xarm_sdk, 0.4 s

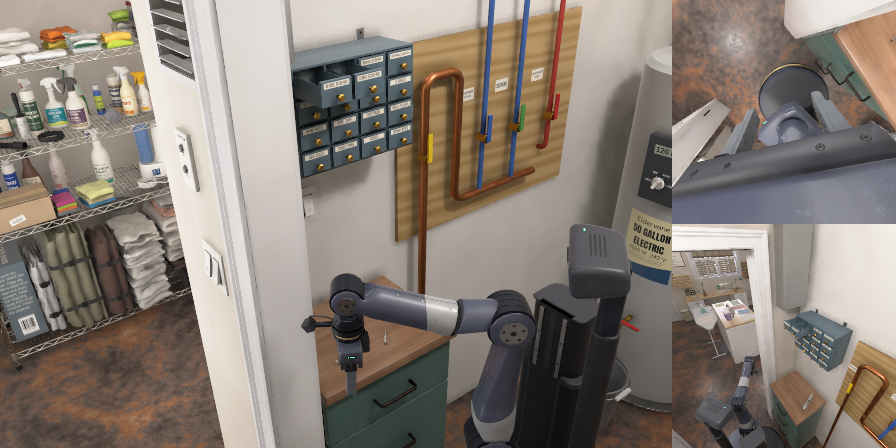R 324 -192 200, 1 -3 -100, -46 -89 2, 70. Camera 852 630 1126, -47 -74 -48, -83 56 -5
arm.set_servo_cartesian([323.5, -191.9, 199.6, 179.0, -1.4, -27.4])
arm.set_gripper_position(539)

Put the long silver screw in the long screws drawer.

arm.set_servo_cartesian([263.0, -237.2, 180.4, 178.9, -2.4, -45.2])
arm.set_gripper_position(200)
